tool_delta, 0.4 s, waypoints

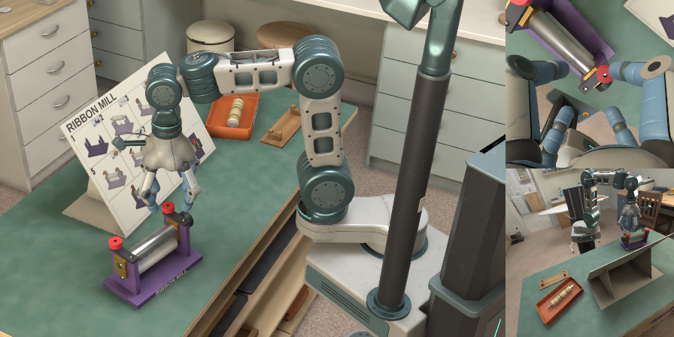R -155 909 1148, -1 100 0, 64 1 77, 74, tips 0 -47 158, 45 0 157, 0 46 158, -45 0 157. Base. Camera 1090, 1 59 81, 100 -2 0

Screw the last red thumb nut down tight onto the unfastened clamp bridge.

R444468462500500500526t500488500i514500500m500514499r486500499 B500500500
